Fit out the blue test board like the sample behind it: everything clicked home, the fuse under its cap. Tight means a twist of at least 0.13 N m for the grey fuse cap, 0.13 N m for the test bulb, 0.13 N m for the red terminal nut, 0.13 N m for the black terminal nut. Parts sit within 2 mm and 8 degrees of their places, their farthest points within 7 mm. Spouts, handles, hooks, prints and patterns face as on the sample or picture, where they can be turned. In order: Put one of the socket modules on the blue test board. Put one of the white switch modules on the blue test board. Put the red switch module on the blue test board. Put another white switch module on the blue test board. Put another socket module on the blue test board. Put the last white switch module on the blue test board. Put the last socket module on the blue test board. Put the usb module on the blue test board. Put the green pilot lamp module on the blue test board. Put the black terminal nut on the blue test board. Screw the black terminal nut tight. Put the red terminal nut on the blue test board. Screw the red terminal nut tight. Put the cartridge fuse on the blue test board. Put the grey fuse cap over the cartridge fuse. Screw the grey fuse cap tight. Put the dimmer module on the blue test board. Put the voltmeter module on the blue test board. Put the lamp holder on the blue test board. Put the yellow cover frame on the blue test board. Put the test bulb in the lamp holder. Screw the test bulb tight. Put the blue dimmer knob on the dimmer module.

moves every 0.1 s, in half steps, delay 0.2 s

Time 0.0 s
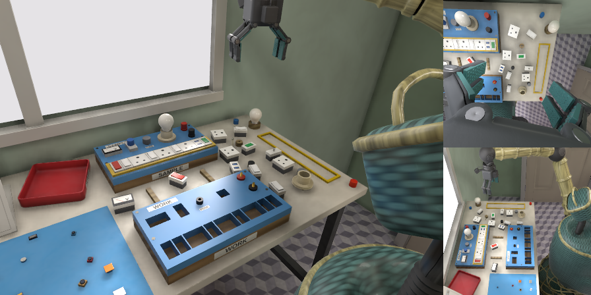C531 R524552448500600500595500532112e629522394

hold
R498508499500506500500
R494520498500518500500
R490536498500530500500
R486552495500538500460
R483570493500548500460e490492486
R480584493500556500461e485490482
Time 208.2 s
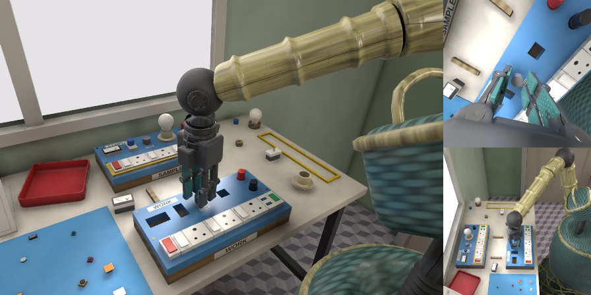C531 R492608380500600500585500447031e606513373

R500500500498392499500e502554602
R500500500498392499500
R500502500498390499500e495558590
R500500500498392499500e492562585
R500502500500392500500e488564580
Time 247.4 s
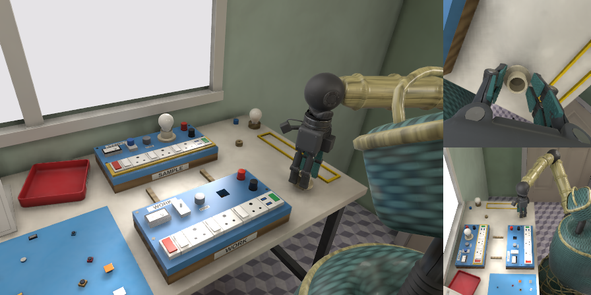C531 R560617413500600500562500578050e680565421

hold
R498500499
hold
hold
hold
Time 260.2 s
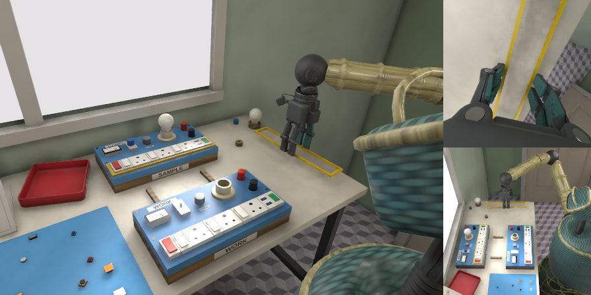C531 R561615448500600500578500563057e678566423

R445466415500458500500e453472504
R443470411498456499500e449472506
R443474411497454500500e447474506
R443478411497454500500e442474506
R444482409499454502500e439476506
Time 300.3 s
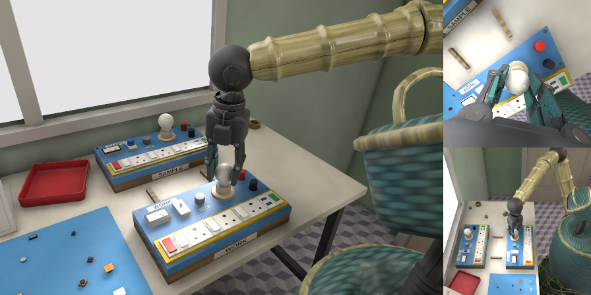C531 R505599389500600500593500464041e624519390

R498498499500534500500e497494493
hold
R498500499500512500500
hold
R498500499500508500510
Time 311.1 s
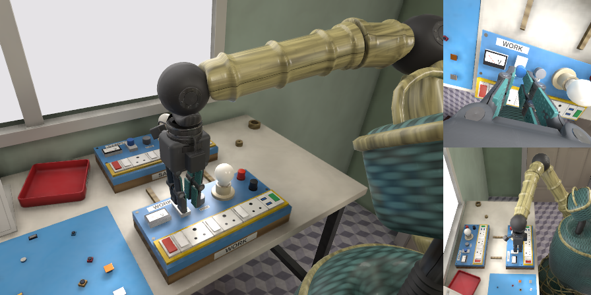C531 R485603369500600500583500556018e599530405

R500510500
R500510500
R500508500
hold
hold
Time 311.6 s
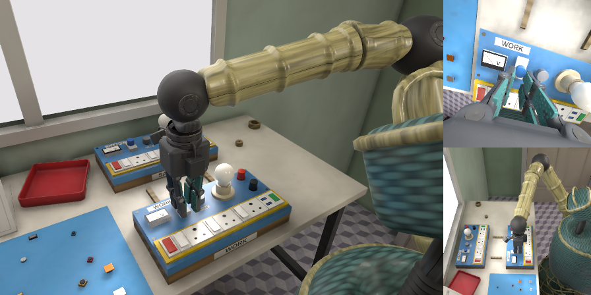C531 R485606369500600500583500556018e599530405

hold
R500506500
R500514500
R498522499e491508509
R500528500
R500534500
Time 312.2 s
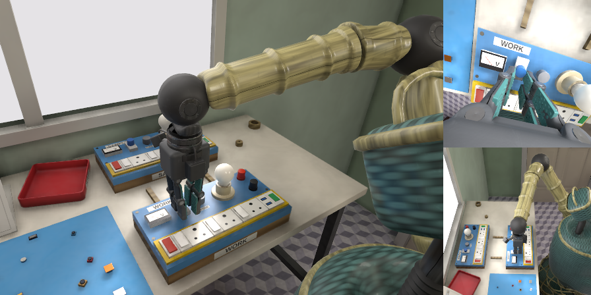C531 R485607369500600500583500556018e599530405

R499538502
R499538502
R499536502
R499524502
R499510502
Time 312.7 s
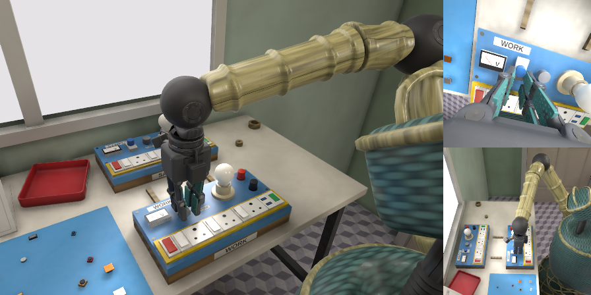C531 R485608369498600502583501556018e599530405

R499502502
R499496502e494506508
hold
hold
hold
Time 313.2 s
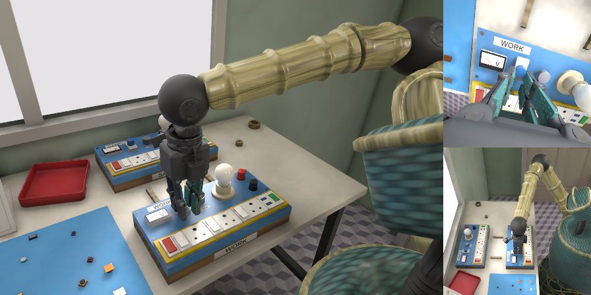C531 R485608369500600500583500556018e598531406

R500498500500500500510
hold
R500500500
hold
hold
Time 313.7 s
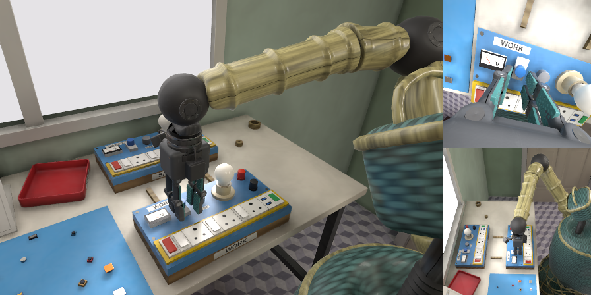C531 R485607369500600500583500556028e598531406

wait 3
R500486500
R498468499
R498448499e507492490
R500434500e508492489
R500422500e509488484
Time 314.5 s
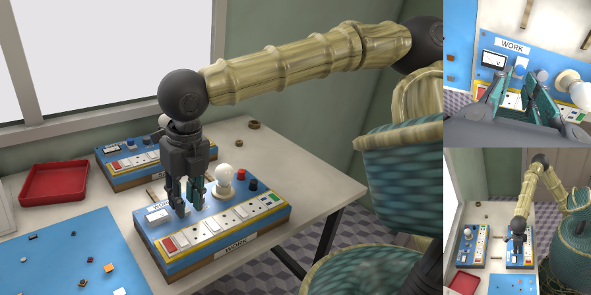C531 R485604369500600500583500556028e599530405

R498416499e507486480
R498422499e505486482
R500436500e503488485
R500454500e501492488
R500470500e499496492
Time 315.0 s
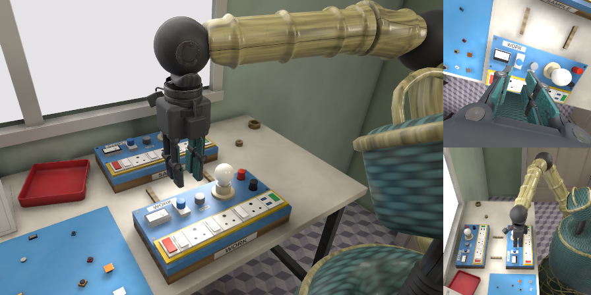C531 R485584369500600500583500556028e601527401

R500484500
R500492500
hold
hold
hold
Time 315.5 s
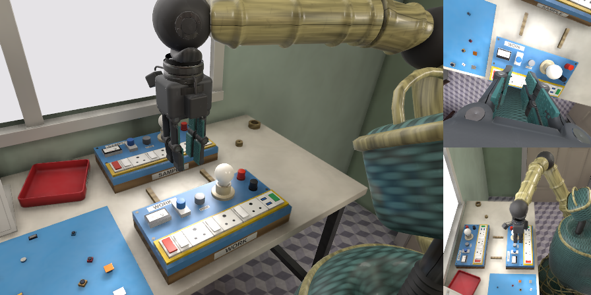C531 R485576369500600500583500556028e602526399

hold
hold
hold
hold
hold
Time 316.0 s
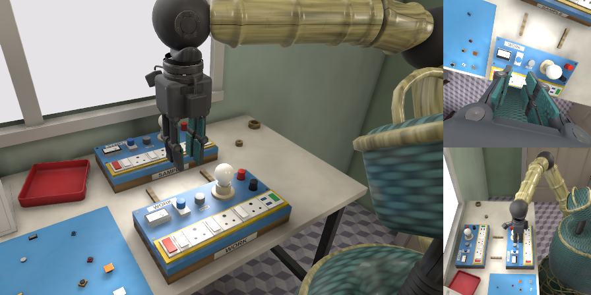C531 R485576369500600500583500556028e602526399

hold
hold
hold
hold
hold
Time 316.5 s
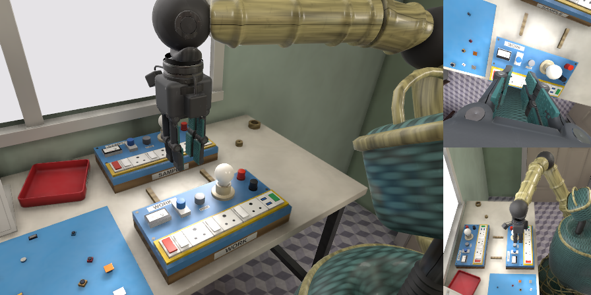C531 R485576369500600500583500556028e602526399

done
